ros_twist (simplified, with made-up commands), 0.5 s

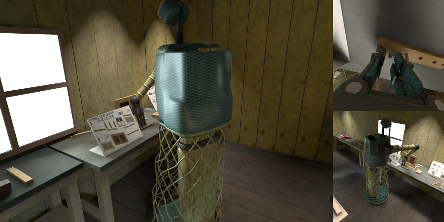R 626 0 57, -32 -13 -94, 37 -93 0, 22. Base. Camera -1017 830 738, 79 -53 -29, -57 -82 -4

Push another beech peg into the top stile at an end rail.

twist: {linear: {x: 0.000, y: 0.000, z: -0.004}, angular: {x: 0.00, y: 0.00, z: 0.00}}
gripper: {position: 0.000}
cmd_vel: {linear: {x: 0.000, y: 0.000}, angular: {z: 0.000}}
